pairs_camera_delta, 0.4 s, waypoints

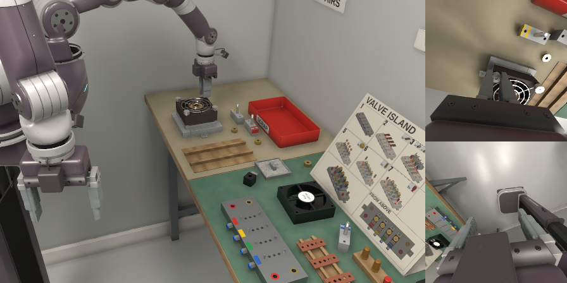R -252 120 719, -2 84 54, -100 2 -7, 94. L -28 -184 1554, -2 84 55, 46 49 -74, 18. Base. Camera 799, 2 -84 -55

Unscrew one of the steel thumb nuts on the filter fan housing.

R: position x=-1 y=+1 z=-1 rotation rx=+0.1 ry=+0.0 rz=-0.1 | L: position x=+0 y=-2 z=-1 rotation rx=-0.7 ry=+37.1 rz=+24.2 grip=+15 | base forward=+0 left=-1 turn_left=+0.0
